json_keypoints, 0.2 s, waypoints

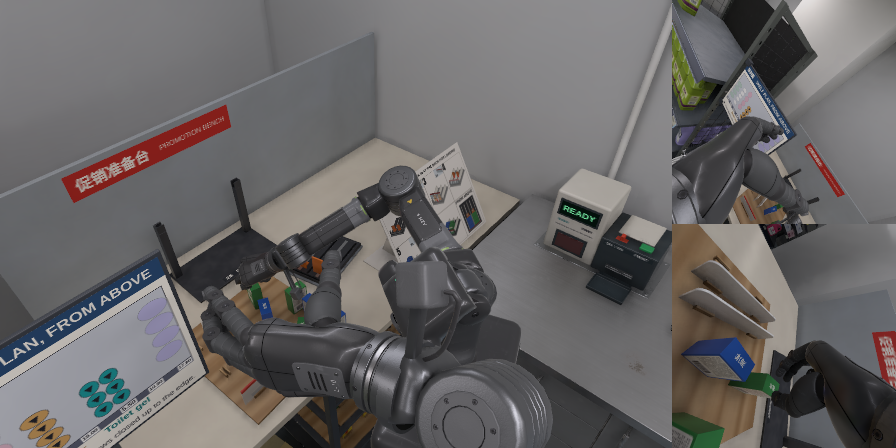R 585 -296 1008, 40 -41 -82, 73 68 2, 20, tips 15 29 125, 24 65 125, 6 65 125, -10 40 66, -22 39 59. L 140 181 1668, 64 -75 -18, -74 -66 11, 96, tips 15 12 123, 21 -106 124, 4 -106 125, -13 -107 122, -28 -104 102. Base. Camera -58 431 1999, 35 -68 -65, -91 -41 -6
{"right": {"points": [537.3, -246.1, 1106.5, 570.6, -309.3, 1007.9, 600.2, -281.8, 1008.6], "thumb": [15.1, 29.4, 124.7], "index": [23.7, 64.8, 125.3], "middle": [6.4, 64.7, 125.5], "ring": [-10.1, 39.9, 66.1], "little": [-21.7, 38.7, 59.5]}, "left": {"points": [63.5, 271.1, 1689.4, 97.0, 143.1, 1673.7, 183.3, 219.6, 1661.5], "thumb": [15.0, 12.0, 123.1], "index": [21.1, -105.7, 124.2], "middle": [4.0, -106.2, 125.3], "ring": [-12.5, -106.9, 121.5], "little": [-28.1, -104.4, 102.2]}, "base": [0.0, 0.0, 0.000]}

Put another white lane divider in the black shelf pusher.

{"right": {"points": [535.1, -162.6, 1098.5, 584.5, -210.7, 998.2, 603.1, -175.1, 998.3], "thumb": [15.2, 29.1, 124.7], "index": [23.7, 64.9, 125.3], "middle": [6.3, 64.5, 125.4], "ring": [-10.1, 40.2, 65.9], "little": [-21.4, 38.6, 59.4]}, "left": {"points": [63.7, 270.7, 1689.5, 97.2, 142.6, 1673.9, 183.4, 219.2, 1661.4], "thumb": [15.0, 11.9, 123.1], "middle": [3.9, -106.2, 125.3]}, "base": [-0.1, -0.6, 0.000]}
